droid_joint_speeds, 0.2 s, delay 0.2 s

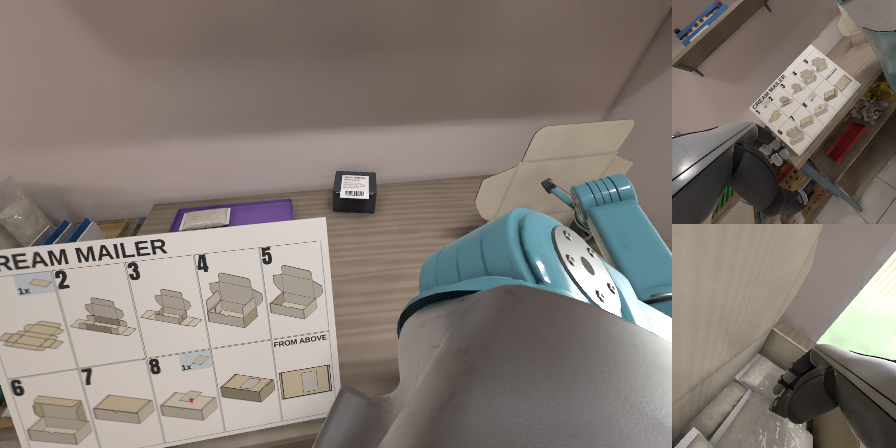R joints -46 18 90 97 26 -80 73, -120 -737 43, 11 -18 -98, -76 -65 4, 5, tips 15 37 124, 21 56 125, 4 57 126. L joints 42 68 0 133 106 -82 -9, 379 242 235, 6 -12 -99, -46 88 -14, 49, tips 15 -15 124, 21 -79 125, 4 -79 126. Torso joints 232. Base. Head -62 40. Camera 140 -75 495, 36 -68 -64, -88 -47 0

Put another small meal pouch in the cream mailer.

[-0.05, -0.01, 0.08, 0.16, 0.05, -0.16, 0.02, 0.95, 0.000, 0.000, 0.000, 0.000, 0.000, 0.000, 0.000, 0.000, 0.000, 0.00, 0.00, 0.00, 0.00, 0.00, 0.00, 0.00, 0.49, 0.000, 0.000, 0.000, 0.000, 0.000, 0.000, 0.000, 0.000, 0.000, 0.000, 0.000, 0.000, 0.00, 0.00, 0.00]
